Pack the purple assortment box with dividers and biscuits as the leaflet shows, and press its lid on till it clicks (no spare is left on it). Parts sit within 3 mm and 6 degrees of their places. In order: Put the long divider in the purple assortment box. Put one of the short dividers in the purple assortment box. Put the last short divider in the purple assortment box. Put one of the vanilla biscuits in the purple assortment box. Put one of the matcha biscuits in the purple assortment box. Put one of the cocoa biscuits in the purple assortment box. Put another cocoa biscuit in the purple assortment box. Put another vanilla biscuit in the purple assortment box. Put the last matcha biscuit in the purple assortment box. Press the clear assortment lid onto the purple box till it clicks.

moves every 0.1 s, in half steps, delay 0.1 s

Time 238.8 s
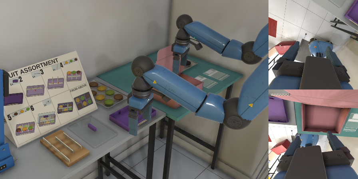C530 R559666587500600500548500588094e626625546 L509666470500600500548500588094e580630441

hold
B501501497
B505502489
R500500500 L500500500 B511503479
B517505468
B521507459
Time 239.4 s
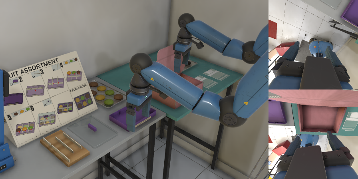C530 R562665591500600500552500585094e626625548 L507666477500600500552500585094e577630444

B525508451
B528508445
B530508439
B532509436
B533510434
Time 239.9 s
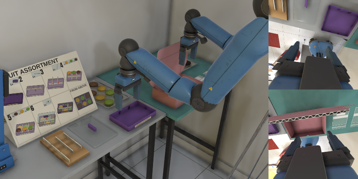C530 R575666615500600500570500572094e629625558 L496666516500600500570500572094e557630469

B533511432
B532510436
B530509441
B526509446
B522507453
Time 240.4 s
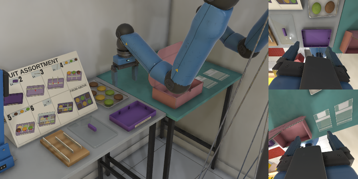C530 R595667637501600499585500553094e637628562 L494667559501600499585500553094e546632493

B518505462
B514503472
B509502483
hold
hold
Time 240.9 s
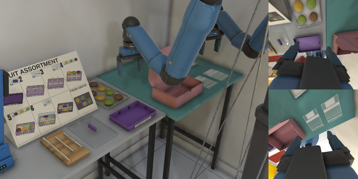C530 R606666641500600500589500545094e640628565 L498666573500600500590500545094e543632505

hold
hold
hold
hold
hold
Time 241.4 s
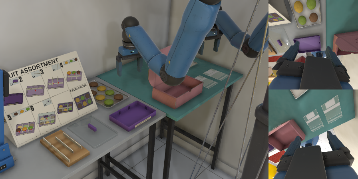C530 R606666641500600500589500545094e639628565 L498666573500600500589500545094e543632505

hold
R502500494 L502500496
R502508494e483488534 L502508496e481492533
R502524496e483502536 L502524496e481508535
R502540498e483516536 L502540496e481522533
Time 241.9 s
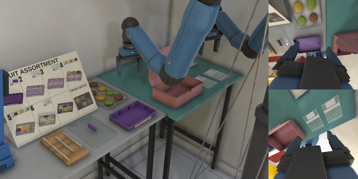C530 R606668641500600500589500545094e640630565 L498668573500600500589500545094e543634505

R502550500e483520536 L502550498e481528533
R502552498e483520534 L500552498e481528533
R502546498e483520534 L500546498e481526533
R502540496e483520536 L502540496e481526533
R502532496e483518536 L502534496e479526535
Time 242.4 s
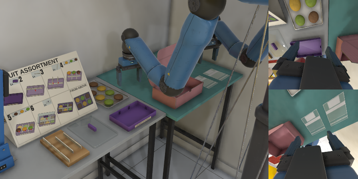C530 R606681641500600500589500545094e640641565 L498681573500600500589500545094e543646504

R502520496e483512536 L502522498e479518537
hold
hold
hold
hold
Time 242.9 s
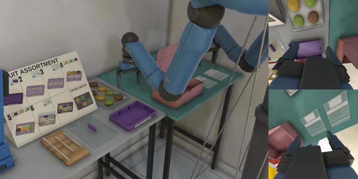C530 R606684641500600500589500545094e639646565 L498684573500600500589500545094e542650505

hold
L492504482500498500500
R500502498 L479506467500496500460
L462510443500494500460
L448514423500492500460
L440518412500492500460
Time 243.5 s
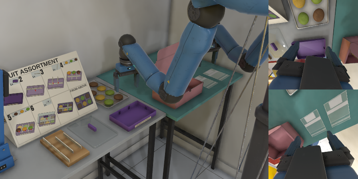C530 R605684641500600500589500545094e639646565 L492685565500600500588500548083e542651499

L437518408500492500460
L437518408500490502462
L435518410500490502500
L435516410500492500500
L437516408500492500500
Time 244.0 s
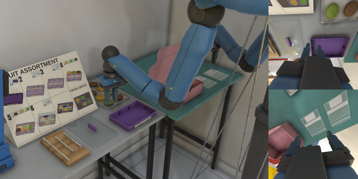C530 R605684641500600500589500545094e639646565 L475690541500600501583500555024e540653491

L437518408498490502500
L435518408498490502500
L435516410500490500500
L435516410500490500500
L437518408498490502500
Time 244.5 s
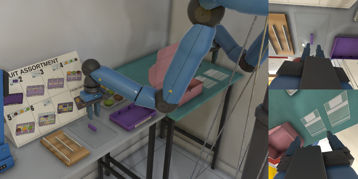C530 R605684641500600500589500545094e639645565 L457694516500600501578499562024e533651486

L437516408498492502500
L437516410500492500500
L435516410500490500500
L438516412500490500500
L442514418498492502500
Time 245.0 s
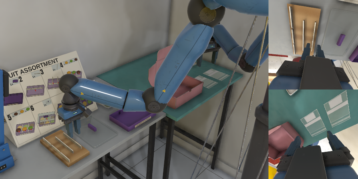C530 R605684641500600500589500545094e639646565 L440699492501600501572499569024e520646480

L456510437498494502500
L473506459
L489502480500498500500
hold
hold
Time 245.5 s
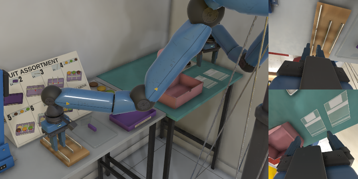C530 R605684641500600500589500545094e639646565 L431700480500600500570500572024e513643477

L502502498
L502504498
L502518498500500502500
L504534500
L504538498
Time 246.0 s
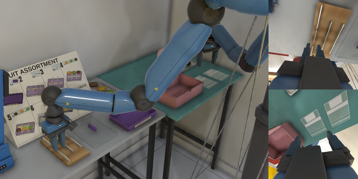C530 R605684641500600500589500545094e639646565 L431703480500600500570500572024e514643477

L502532498
L502518498
L502506498
hold
L502500496500500500476
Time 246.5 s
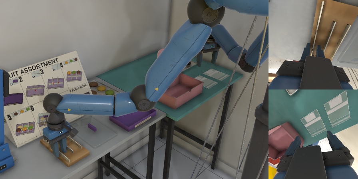C530 R605684641500600500589500545094e639646565 L431709480499600500570500572024e514643477

hold
hold
hold
hold
hold
hold
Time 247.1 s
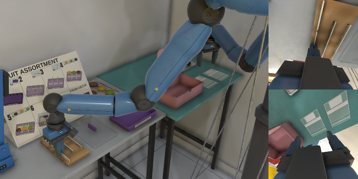C530 R605684641500600500589500545094e639646565 L431708480500600500570500572002e514643477

hold
hold
hold
L504502496
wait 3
L502486498
L502470498
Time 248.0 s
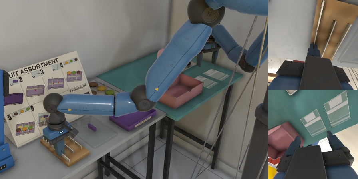C530 R605684641500600500589500545094e639645565 L432708480500600500570500572002e514643477

L506462502500502500500
L514460508500508500500
L529470521500518500500
L543482535502526500500
L549492545502532500500
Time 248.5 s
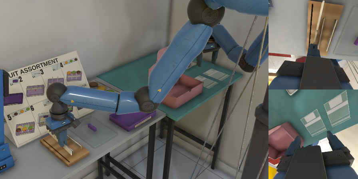C530 R605684641500600500589500545094e639646565 L437698485499600500578501562002e520646479

L553498549500536500500
L555502548500536500500
L555502548502536500500
L555502548502536498500
L553502547502536498500
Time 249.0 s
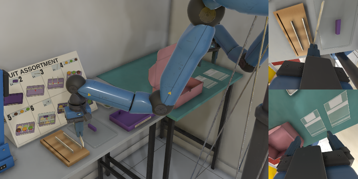C530 R605684641500600500589500545094e639645565 L452698499499600501595501532002e533652482

L553502547502536500500
L555502548502536500500
L555502548502536500500
L555502548502536500500
L555502548502536498500
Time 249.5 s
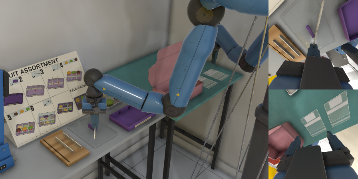C530 R605684641500600500589500545094e639646565 L467698513499600502600501498002e544654483

L555502548502536498500
L553502547502536500500
L553502547502534500500
L555502548502534498500
L555502548502536498500
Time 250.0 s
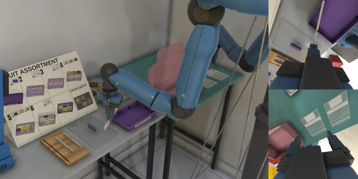C530 R605684641500600500589500545094e639646565 L481698527501600502594500465002e552655483

L555504546502536498500
L553504547502536500500
L553508547502536500500
L551514543502532498500
L537514531500524498500
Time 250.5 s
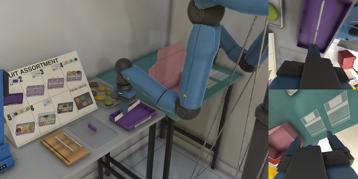C530 R605684641500600500589500545094e639646565 L496700541502600503577500436002e556656482

L523512519500516500500
L510508508502508500500
L504504500
hold
hold
hold
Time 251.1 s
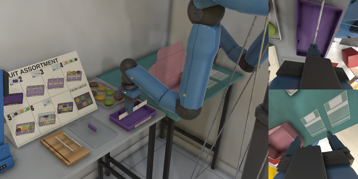C530 R605684641500600500589500545094e639646565 L499701544503600503572500430002e556656482

hold
L498502496
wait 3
L502506498
L502512500
L502514498
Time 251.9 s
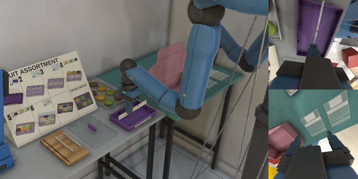C530 R605684641500600500589500545094e639646565 L499702544503600503572500430002e556656482

L502512496
L500508496
L498506494
L498506494
L500508496
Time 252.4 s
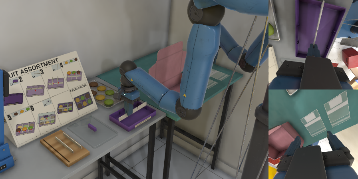C530 R605684641500600500589500545094e639646565 L498704544503600503572500430002e556656482

L500510498496500502500
L502512498496500504500
L502516498496500504500
L502518498
L502516498
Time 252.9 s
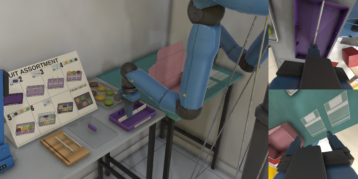C530 R605684641500600500589500545094e639646565 L498707544500600500572500430002e556656482

L502514496
L502510496
hold
hold
L502504498500500500514
hold
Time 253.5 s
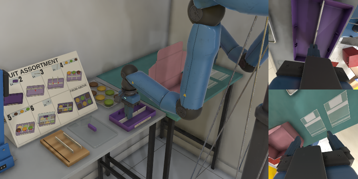C530 R605684641500600500589500545094e639645565 L498709544500600500572500430002e557656482

hold
hold
hold
L500502496
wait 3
L502486496
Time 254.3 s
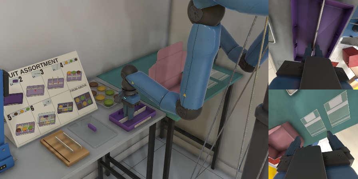C530 R605684641500600500589500545094e639646565 L498709544500600500572500430016e557656482

L500468496500498500500
L490464488500492500500
L477468477500484500508
L465478463500474500500
L455490455500466500500
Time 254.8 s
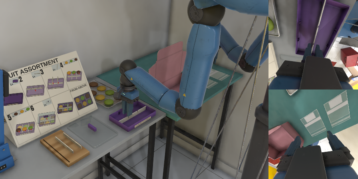C530 R606684641500600500589500545094e639646565 L495701541500600500578500437016e555655482

L449498451500462500500
L449500449500462500500
L449502449500462500500
L449502449500462500500
L449502449498462502500
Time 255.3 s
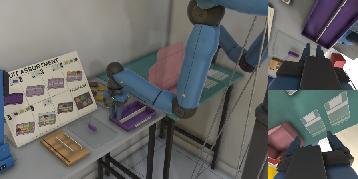C530 R605684641500600500589500545094e639646565 L481700528501600500595500468024e551655484

L451502449498462502500
L449502451500462500500
L449502449500462500500
L449500449500462500500
L451500449500462500500
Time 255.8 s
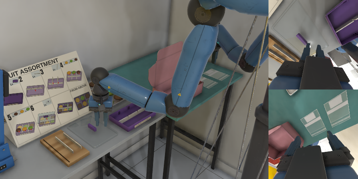C530 R605684641500600500589500545094e639646565 L467701515500600500600500504024e543654484

L451500451500464502500
L451502451500464502500
L451502449500462500500
L449500449498462500500
L449500451498462500500
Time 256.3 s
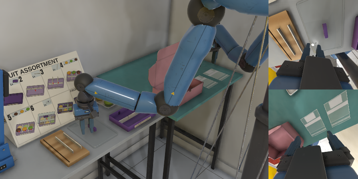C530 R605684641500600500589500545094e639646565 L454701504500600501593500536024e534652483

L449502451500462500500
L451502451500464500500
L455500453500466502500
L467500465500474502500
L479500477500482500500
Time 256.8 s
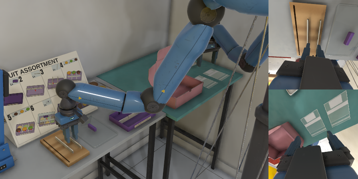C530 R605684641500600500589500545094e639646565 L439701490500600500574500567024e521647480

L490500486
L500500494500498500500
L502500498
hold
L502504498
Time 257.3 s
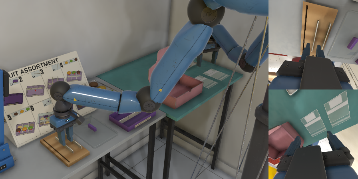C530 R605684641500600500589500545094e639646565 L437701488500600500570500572024e519646480

L502518500
L502532500
L502536500
L502532498
hold
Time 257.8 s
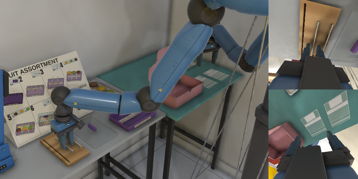C530 R605684641500600500589500545094e639646565 L437708489500600500570500571024e519646480

L502506496500498502500
hold
L504500498500500500476
L502500498
hold
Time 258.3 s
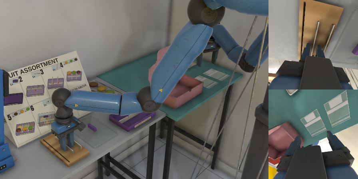C530 R605684641500600500589500545094e639646565 L437708489500600500570500572024e520646480

hold
hold
hold
hold
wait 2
L502486498
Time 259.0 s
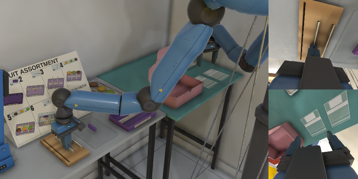C530 R605684641500600500589500545094e639646565 L437708489500600500570500572002e520646480

L504470498
L508462502
L518462510
L541470529
L563482548502500500500
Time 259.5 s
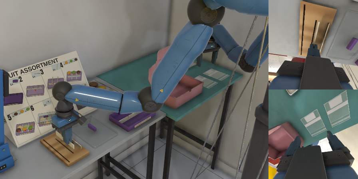C530 R605684641500600500589500545094e639646565 L440700491499600500570501572002e524648481

L578492562
L584498564502500500500
L584502566
L584504564502500500500
L584504564502500502500
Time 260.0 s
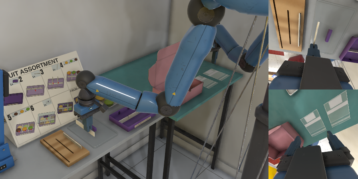C530 R606684641500600500589500545094e639645565 L461698508498600500570501572002e542654483

L584504566
L584502566504500500500
L584502566504500500500
L584504566
L584504566502500500500
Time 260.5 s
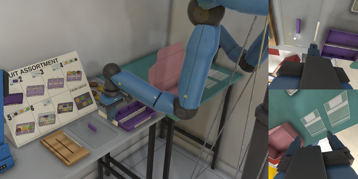C530 R605684641500600500589500545094e639645565 L484698527497600502569501572002e556656481

L582504566
L582506566504500500500
L582510566
L576514560
L557516544502502500500
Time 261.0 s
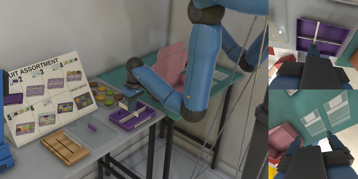C530 R605684641500600500589500545094e639645565 L506699545496600503569501572002e561656478

L537516529
L518510513502500500500
hold
hold
hold
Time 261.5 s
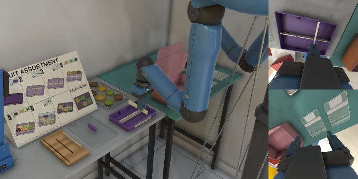C530 R605684641500600500589500545094e639646565 L513701551496600504570500572002e561656478

L498508498
L498512500
L498512500
L500512498502500502500
L502510496
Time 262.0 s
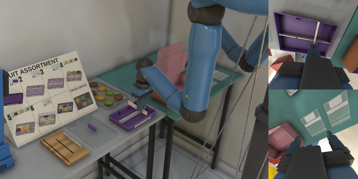C530 R605684641500600500589500545094e639646565 L512703551496600504570500572002e561656478

L506506494
L504506494
L502508496498500498500
L502510496496500494500
L500512498494500494500
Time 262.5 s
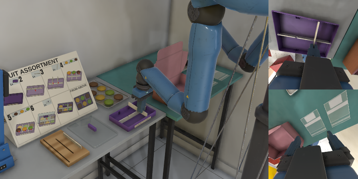C530 R606684641500600500589500545094e639646565 L512704551496600504570500572002e561656477

L500516498496500494500
L500518500498500496500
L500518498
L502514498
L502510496
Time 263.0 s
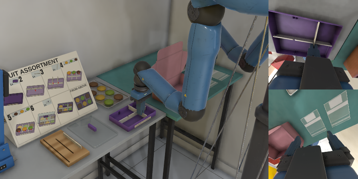C530 R605684641500600500589500545094e639646565 L512709551500600501570500572002e559656480

hold
hold
L502506496500500500514
hold
hold
hold
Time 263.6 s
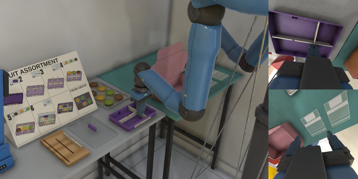C530 R606684641500600500589500545094e639646565 L512709551500600500570500572013e559656480

hold
L502500498
hold
hold
hold
L500488498
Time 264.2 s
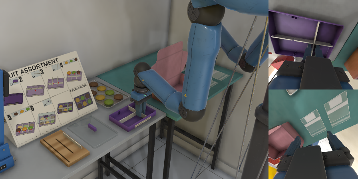C530 R605684641500600500589500545094e639646565 L512709551500600500570500572016e559656479

L498472496
L488466486
L473468473500500500508
L451478455
L430488440
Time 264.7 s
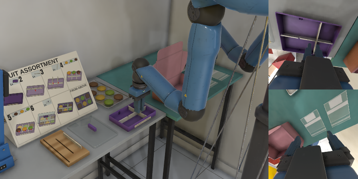C530 R606684641500600500589500545094e639646565 L508702547500600501570500572016e559656480

L420496432
L416500430
L418502428
L418502428
L418502430
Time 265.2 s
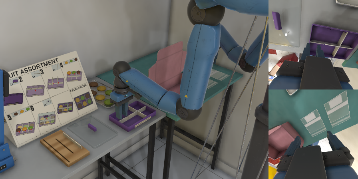C530 R605684641500600500589500545094e639646565 L486700530501600501570499572024e554655482

L418502430
L416502430
L416502428
L418502428
L418502430
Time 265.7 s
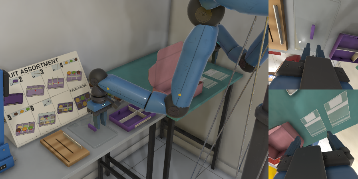C530 R605684641500600500589500545094e639646565 L464700511500600501570499572024e540653484

L420502432
L426500436
L445500452
L465500469
L486502484498500502500
